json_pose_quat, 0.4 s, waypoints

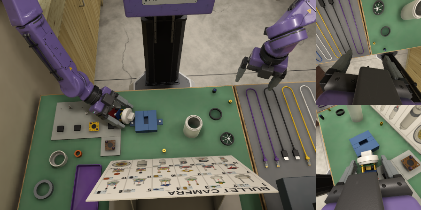R 470 -187 29, 30 70 -65, 93 -36 4, 74. L 440 252 174, 0 0 -100, -39 -92 0, 94. Base. Camera 833 -86 796, -46 3 -89, 6 100 0
{"right": {"position": [0.470, -0.187, 0.029], "rotation": [0.224, -0.743, -0.520, -0.356], "gripper": 0.074}, "left": {"position": [0.440, 0.252, 0.174], "rotation": [0.002, -0.981, 0.197, -0.001], "gripper": 0.094}, "base": [0.000, 0.000, 0.000]}

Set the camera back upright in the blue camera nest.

{"right": {"position": [0.469, -0.187, 0.029], "rotation": [0.225, -0.741, -0.523, -0.356], "gripper": 0.056}, "left": {"position": [0.441, 0.252, 0.174]}}
